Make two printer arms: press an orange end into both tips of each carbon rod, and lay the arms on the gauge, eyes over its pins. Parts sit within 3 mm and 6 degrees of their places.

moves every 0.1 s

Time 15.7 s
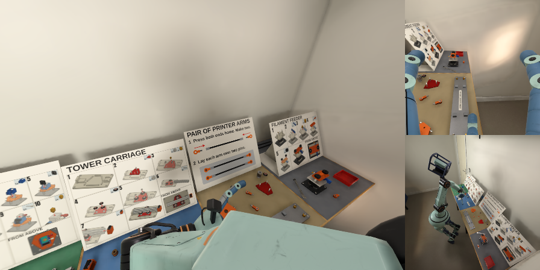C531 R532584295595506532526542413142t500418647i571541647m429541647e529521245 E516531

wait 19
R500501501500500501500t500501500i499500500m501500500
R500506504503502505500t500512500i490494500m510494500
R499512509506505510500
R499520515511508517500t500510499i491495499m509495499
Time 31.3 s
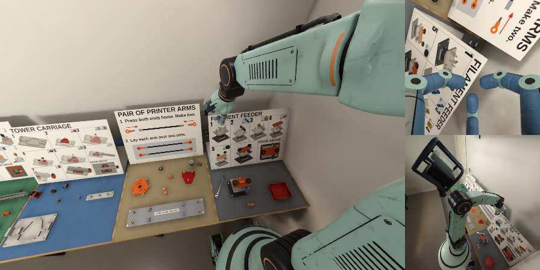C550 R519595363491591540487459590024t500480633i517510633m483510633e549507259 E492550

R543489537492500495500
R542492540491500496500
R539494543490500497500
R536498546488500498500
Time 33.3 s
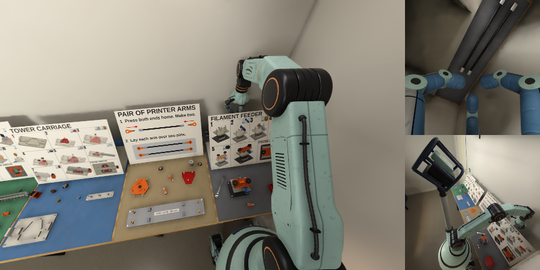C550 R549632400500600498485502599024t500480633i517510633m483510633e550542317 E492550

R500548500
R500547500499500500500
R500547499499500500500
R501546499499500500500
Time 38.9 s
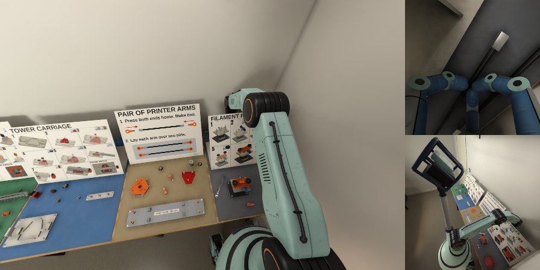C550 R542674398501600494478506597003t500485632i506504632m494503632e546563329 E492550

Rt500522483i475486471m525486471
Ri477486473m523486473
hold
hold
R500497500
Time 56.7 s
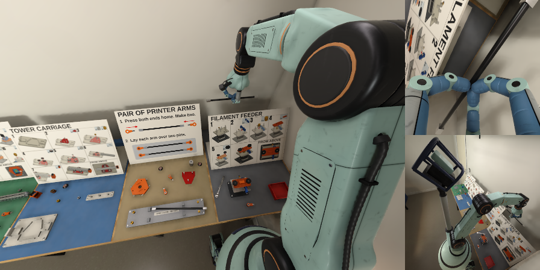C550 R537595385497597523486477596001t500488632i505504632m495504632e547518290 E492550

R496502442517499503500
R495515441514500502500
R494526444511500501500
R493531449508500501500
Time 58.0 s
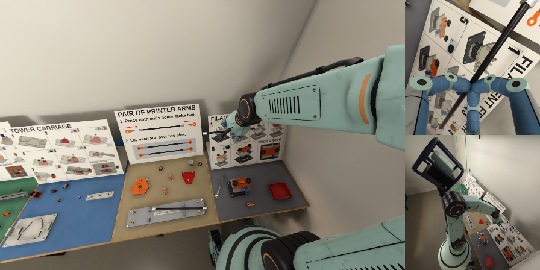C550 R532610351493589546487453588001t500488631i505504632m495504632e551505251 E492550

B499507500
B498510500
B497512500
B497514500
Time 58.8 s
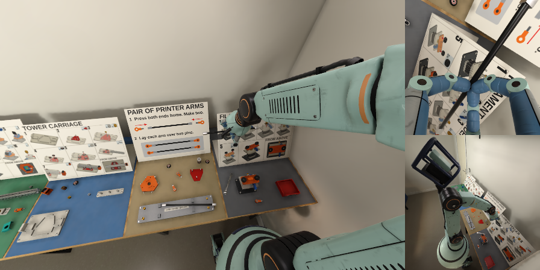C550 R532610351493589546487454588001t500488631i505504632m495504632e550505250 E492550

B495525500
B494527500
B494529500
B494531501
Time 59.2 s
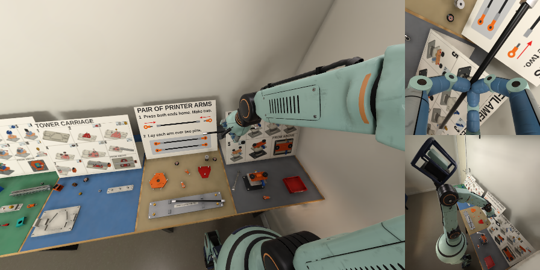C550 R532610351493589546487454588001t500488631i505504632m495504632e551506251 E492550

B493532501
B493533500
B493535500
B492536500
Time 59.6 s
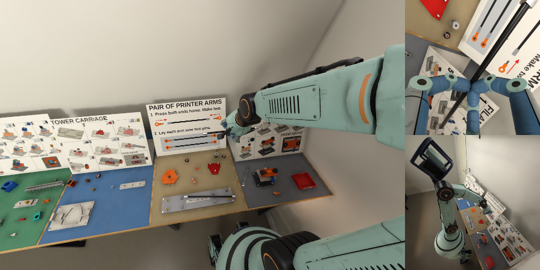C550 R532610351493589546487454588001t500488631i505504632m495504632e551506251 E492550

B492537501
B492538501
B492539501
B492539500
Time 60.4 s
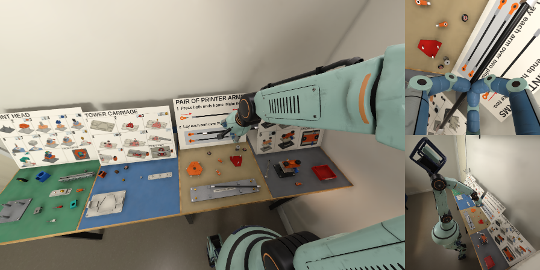C550 R532610351493589546487454588001t500488631i505504632m495504632e551505251 E492550

B492540500
B492540500
B492540501
B492539501
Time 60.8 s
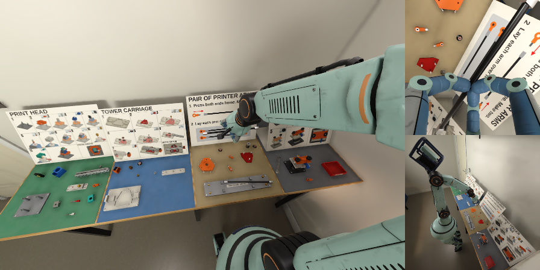C550 R532610351493589546487454588001t500488631i505504632m495504632e551505251 E492550

B492537500
B492536500
B492536500
B493535501
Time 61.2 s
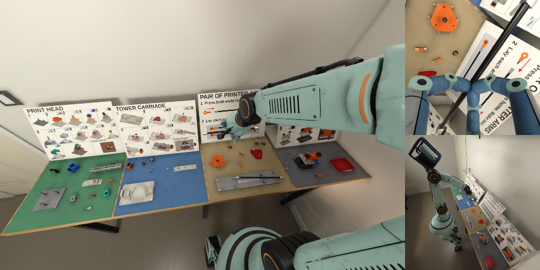C550 R532610351493589546487454588001t500488631i505504632m495504632e551506251 E492550

B493534501
B493532500
B493530500
B494528500
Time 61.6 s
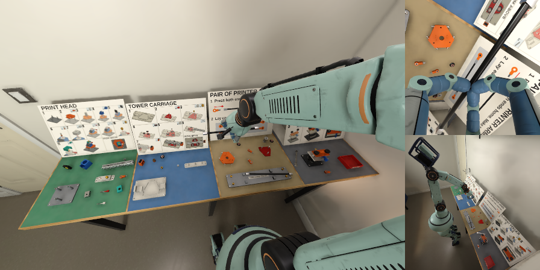C550 R532610351493589546487454588001t500488631i505504632m495504632e551505251 E492550

B495526501
B495525501
B495523500
B496521500
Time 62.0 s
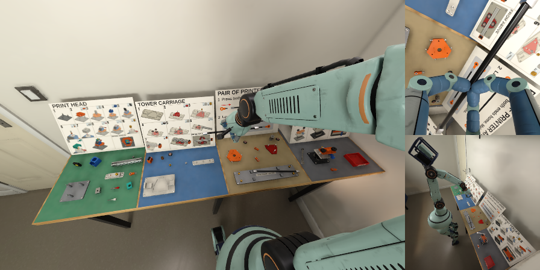C550 R532610351493589546487454588001t500488631i505504632m495504632e551505251 E492550

B496518500
B496516500
B497514500
B498512500
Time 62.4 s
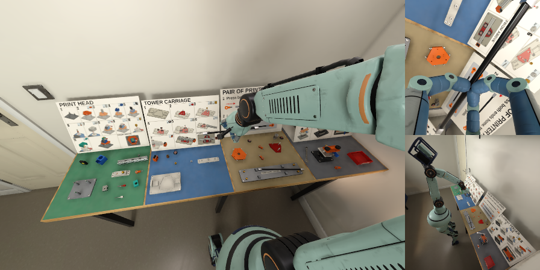C550 R532610351493589546487453588001t500488631i505504632m495504632e551505251 E492550

B498509500
B499506500
B499504500
hold
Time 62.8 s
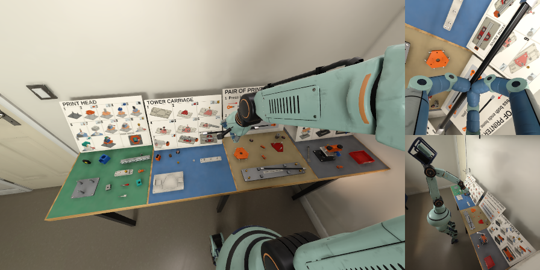C550 R532610351493589546487453588001t500488631i505504632m495504632e551506251 E492550

hold
hold
hold
R497506502
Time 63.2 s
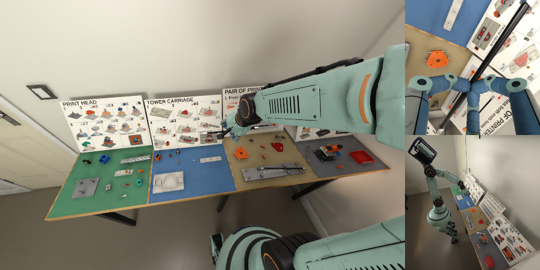C550 R532610351493589546487454588001t500488631i505504632m495504632e551506251 E492550

R492514504499500501500
R484527509496500501500
R477538514494500501500
R473545516493499500500
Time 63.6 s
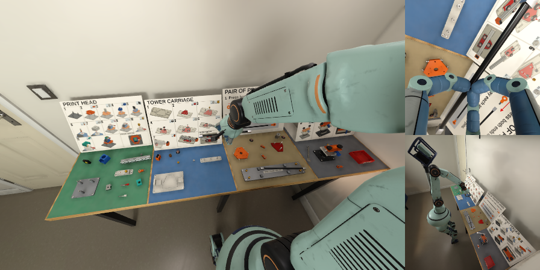C550 R527618354492590543488457589001t500488631i505504632m495504632e548508264 E492550

R473546516492499500500
R474545515491500499500
R475547515490500499500
R477547514490500498500
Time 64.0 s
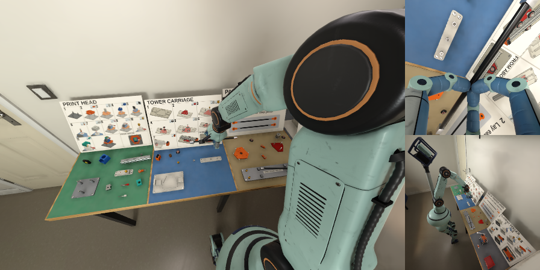C550 R515641361494596528487471595001t500488631i505504632m495504632e539517287 E492550

R479548513490500498500
R482549511491500498500
R485549509492500498500
R490541506494500498500
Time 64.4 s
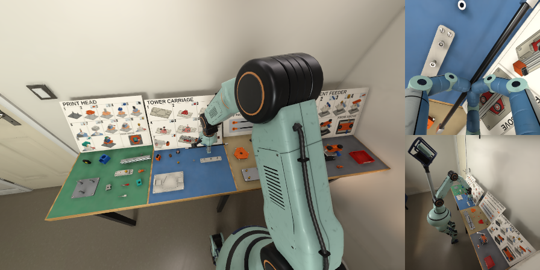C550 R507663365498599514486486598001t500488631i505504632m495504632e530533305 E492550

R495531503497500499500
R499519501
R500511500
R500506500
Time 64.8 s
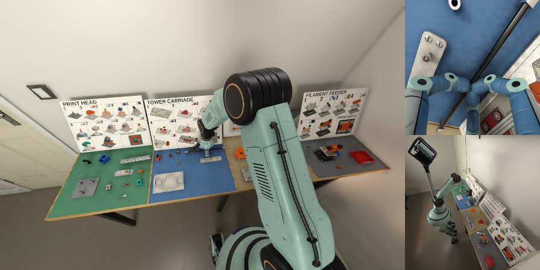C550 R506673366499599511486489598001t500488631i505504632m495504632e527540311 E492550

R500504500
R500502500
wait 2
Rt500519484m524485472
Rt500514489i483489481m517489481
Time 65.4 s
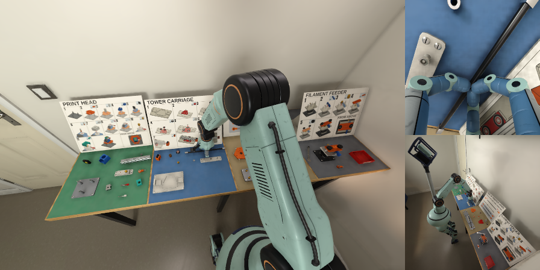C550 R505674366498599512486488598001t500488631i505504632m495504632e527541311 E492550

Rt500501497i499498494m501498494
Rt500492501i511505500m489505500
Rt500491502i512506501m488506501
Rt500492503m489505503
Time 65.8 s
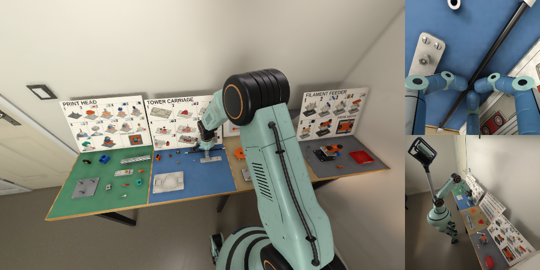C550 R505674366498599512486488598015t500482632i512507631m488508631e527541311 E492550

Rt500497501
hold
Ri501500500
hold
hold
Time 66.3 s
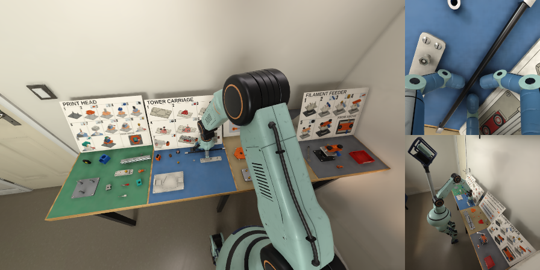C550 R505674366498599512486488598025t500479632i517510633m482511633e527540311 E492550

R500492500
R502482500t500499501
R513467498501499500500
R527457495502498501500t500501500
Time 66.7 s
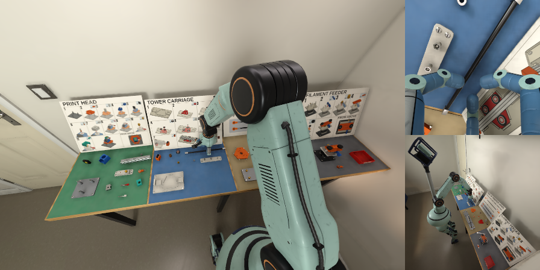C550 R508666366498599512486488598025t500479633i518510633m482511633e530535307 E492550

R540457493504497501500
R549463492505497500500
R554469492506498500500
R556474491507498499500
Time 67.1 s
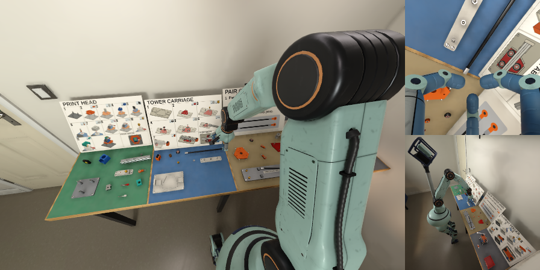C550 R531648362496598521482478596025t500480633i518510633m482511633e542521294 E492550

R559478490507498498500
R559481490506498497500
R561484491506498496500
R561487491506498495500
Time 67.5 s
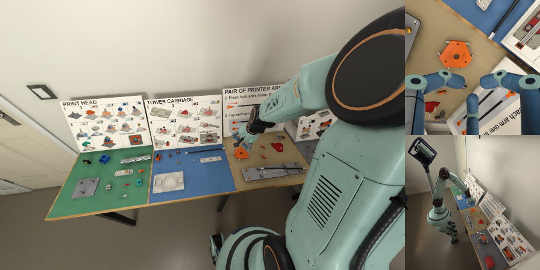C550 R556639358499595531477470593025t500480633i518510633m482511633e552514283 E492550

R562489491504498494500
R562491491503498493500
R563494490502498493500
R563496490501499493500
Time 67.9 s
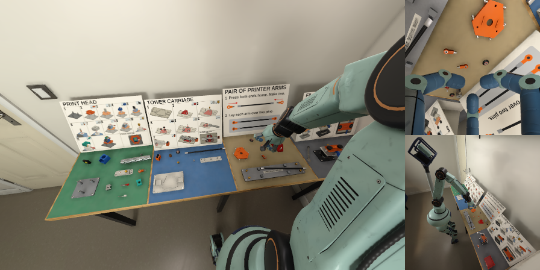C550 R583636354505593535472468590025t500480633i518510633m482511633e558512277 E492550

R562498491499499493500
R562499491498499494500
R563501492497498494500
R563502492495498495500
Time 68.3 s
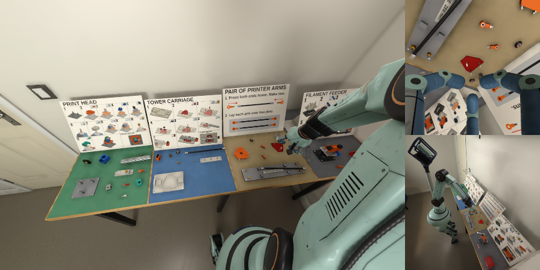C550 R610635350512594533466473590025t500480633i518510633m482511633e566514279 E492550

R564504492494499496500
R563506492493499497500
R562508492493498498500
R562509492492498499500
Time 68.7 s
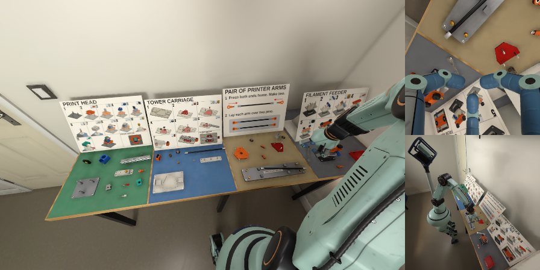C550 R637638346513596524463483591025t500480633i518510633m482511633e579519284 E492550

R562512492492498500500
R563514492492498501500
R562517492492498502500
R560520492492497503500
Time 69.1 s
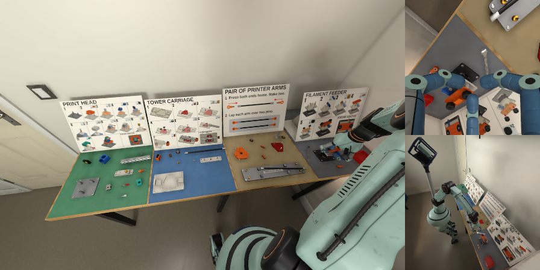C550 R664644342509599512460493592025t500480633i518510633m482511633e597531290 E492550

R558524493493497504500
R557528493493497504500
R553533493494497504500
R547537494495498503500
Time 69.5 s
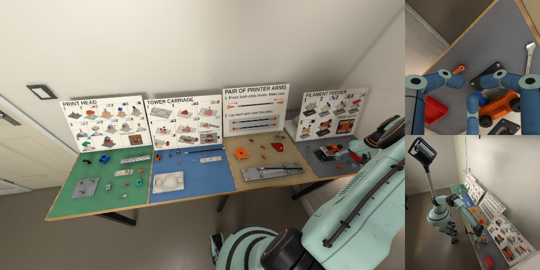C550 R687657338501600502457499590025t500480633i518510633m482511633e617554294 E492550

R533536496497498502500
R518529499
R508516500
R502505500500500499500
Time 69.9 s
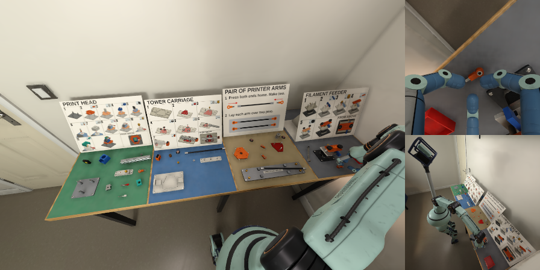C550 R694667337500600500455500589025t500480633i518510633m482511633e625572295 E492550

hold
hold
R493508500
R487516500
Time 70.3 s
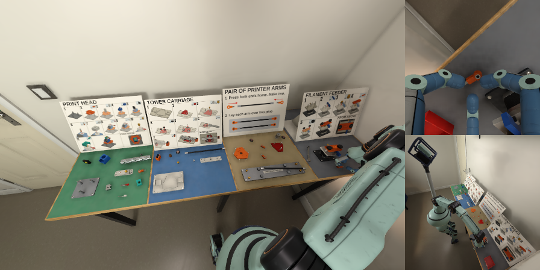C550 R693668337500600500455500589025t500480633i518510633m482511633e625571295 E492550

R490516500
R496513501
R500509501
R500506500
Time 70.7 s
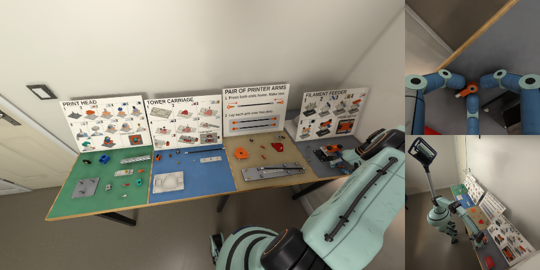C550 R691674337500600500455500589024t500480633i518510632m482511633e624572296 E492550

R500503500
Rt500499500
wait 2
Rt500504500i496498500m504497500
hold
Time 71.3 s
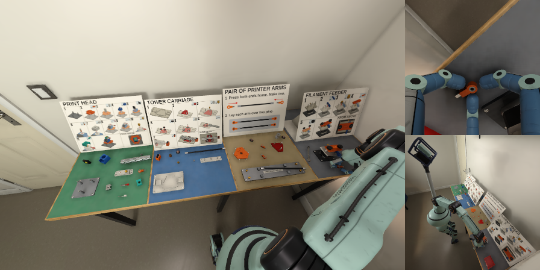C550 R691674337500600500455500589021t500481632i516509632m484509632e625572296 E492550

Rt500504500
Rt500504501i496498501m504498501
Rm504498501
Rt500503500i496498500m504498500
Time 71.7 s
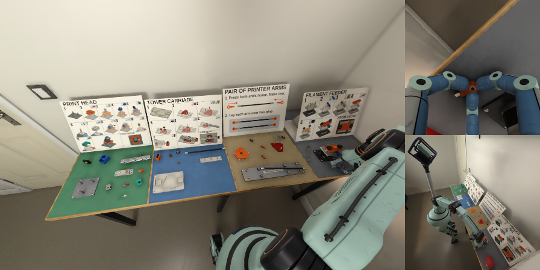C550 R691674338500600500455500589012t500486633i512507633m488507633e625572296 E492550

Rt500502500i496497500m502499500
Rt500501499i498499498m502499498
Ri498499498m503499498
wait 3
R500494500
R500484500500501500500
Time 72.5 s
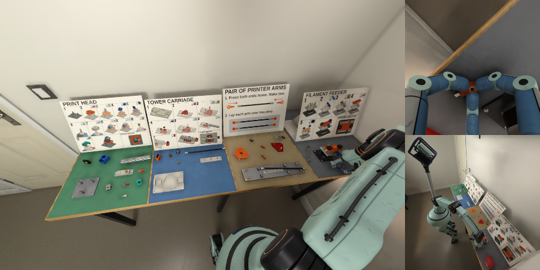C550 R691674337500600500455500589011t500486632i512507632m488507632e624572296 E492550

R499467499500505500500
R497456499500512500500
R492459499502526499500m502498499
R487472498503540498500
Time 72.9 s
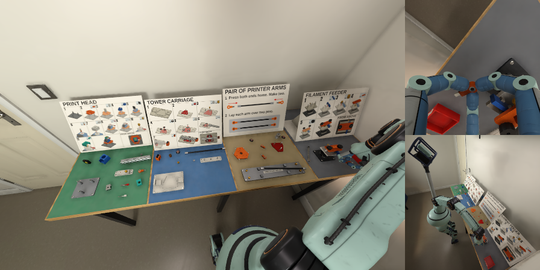C550 R690660337501600501468500595011t500486632i512507632m488507632e620560294 E492550

R482480498504546498500
R477485498505547499500
R474489498506548500500
R474493497505548501500
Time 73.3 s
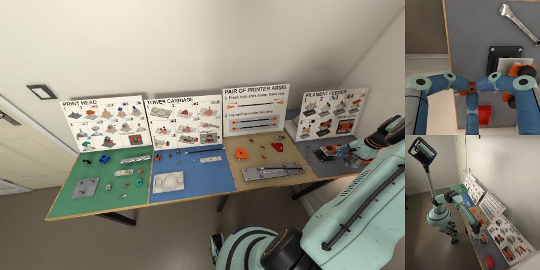C550 R680651337507600506543492590011t500486632i511507632m488506632e612545292 E492550

R473497497505548502500
R473501498505548503500
R473505498504548504500
R474508497503547505500
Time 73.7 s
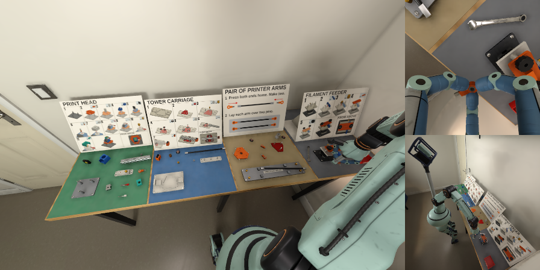C550 R670651336509599507588489547011t500486632i511507632m488506633e604538291 E492550

R475512498503547505500
R477515498502548506500
R480518498500548507500
R482520499499547506500
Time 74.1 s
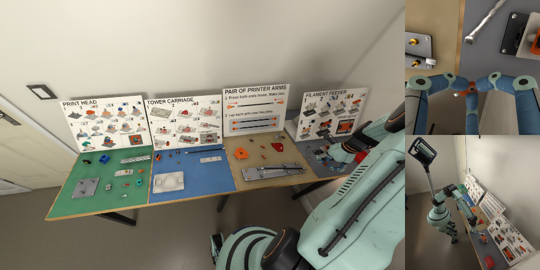C550 R658657335505600505595497468011t500486632i511507632m488506633e602537293 E492550

R485522499498547505500t500502499i499499500m502498498
R488523499498546505500
R493522500499535503500
R497519500499522501500
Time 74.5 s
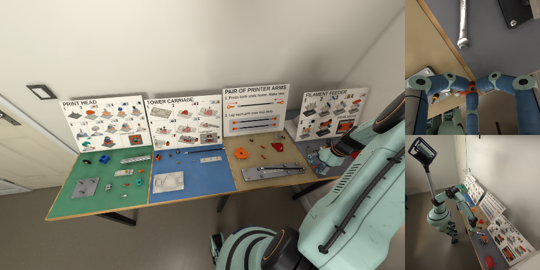C550 R653667334500600500558500418011t500486632i512507632m488506632e604542297 E492550

R498511500500511500500
R499503500500503500500
hold
hold
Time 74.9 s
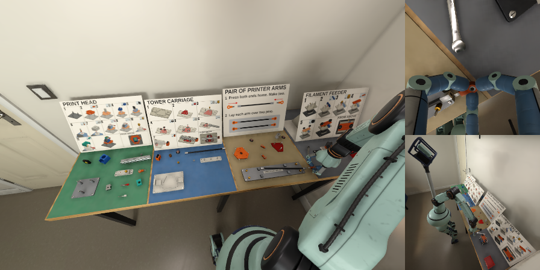C550 R652670334500600500550500413011t500486632i512507633m488506632e604544298 E492550

R497504499
R494507499
R495506499500499500500
R498503500
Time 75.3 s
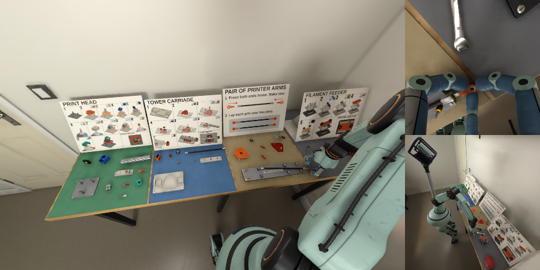C550 R651672334500600500550500413011t500486632i512507633m488506632e604544298 E492550

hold
hold
hold
R498500500500501500500
R497500500
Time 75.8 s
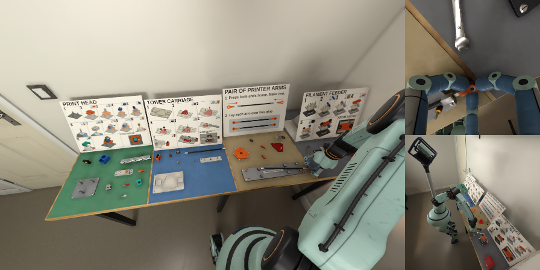C550 R650672334500600500550500413011t500486632i512507633m488506632e604544298 E492550

R497500500
R497500500
R495499500
R494499500
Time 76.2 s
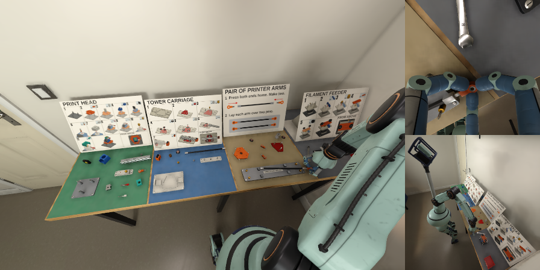C550 R649672334500600500550500413011t500486632i512507633m488506632e603543298 E492550

R496500500
hold
hold
R499500498500498500500
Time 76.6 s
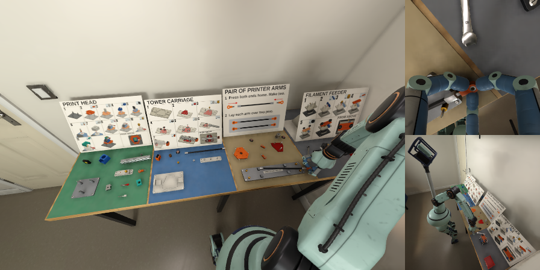C550 R648672334500600500550500413012t500486632i512507633m488507632e603543298 E492550

R498500497500496500500
R496500498500497500500
R494500499i498498498m501498499
R493500499
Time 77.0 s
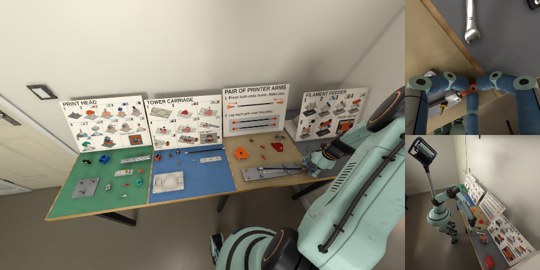C550 R647672333500600500553500415012t500486632i513508633m489507632e602542298 E492550

R492500499
R492500499
R491500499
R491501499i492495496m501499500
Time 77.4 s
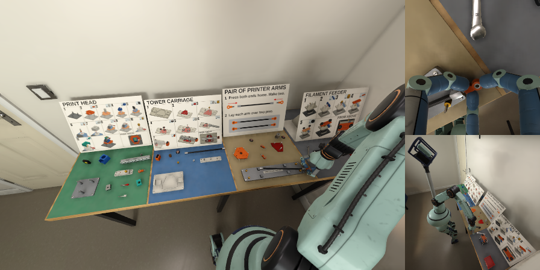C550 R645672333500600500553500415016t500486632i518510635m489507632e601541298 E492550

R491501499
R493501499
hold
hold
